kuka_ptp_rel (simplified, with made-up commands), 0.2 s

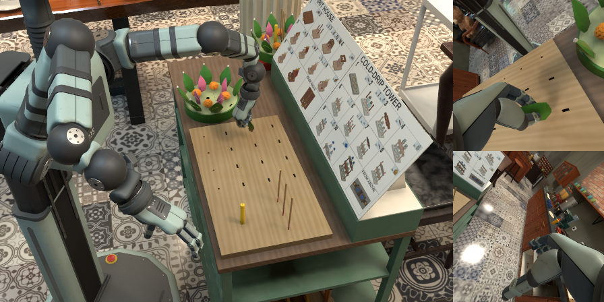R joints 155 -19 -61 119 -61 -15 -7, 443 -331 438, 0 0 -100, 100 0 0, 81, tips 13 -10 103, 18 89 104, 3 90 105, -11 90 102. L joints 101 10 -49 80 -60 -26 -126, 426 434 101, 24 32 -91, 56 73 40, 6, tips 13 -28 104, 20 -47 105, 6 -47 105, -8 -34 52. Torso joints 792. Base. Camera 695 -876 1214, -19 71 -68, 97 24 -2

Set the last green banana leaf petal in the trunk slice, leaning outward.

L: PTP_REL {A1 0.98, A2 2.81, A3 1.01, A4 -0.19, A5 0.89, A6 -0.28, A7 5.48}
L: GRIP(0.0)
